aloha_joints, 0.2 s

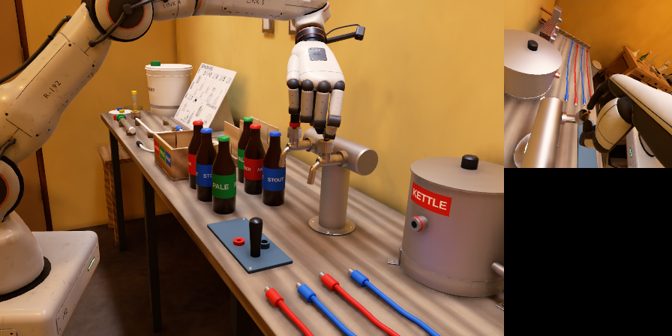R joints -28 36 57 -81 132 68, 654 178 240, 0 0 -100, -3 -100 0, 15, tips 20 40 154, 26 90 157, 9 64 89, -15 61 79, -31 59 72. Torso joints 412. Base. Camera 448 -704 467, 7 95 -31, 100 -6 1
[-0.496, 0.633, 0.990, -1.415, 2.307, 1.189, 0.11, 0.020, 0.040, 0.154, 0.026, 0.090, 0.157, 0.009, 0.064, 0.089, -0.015, 0.061, 0.079, -0.031, 0.059, 0.072, 0.412, 0.000, 0.000, 0.000]

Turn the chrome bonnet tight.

[-0.502, 0.602, 1.006, -1.454, 2.381, 1.174, 0.14, 0.021, 0.038, 0.154, 0.024, 0.095, 0.156, 0.009, 0.063, 0.095, -0.015, 0.061, 0.083, -0.031, 0.059, 0.076, 0.412, 0.000, 0.000, 0.000]
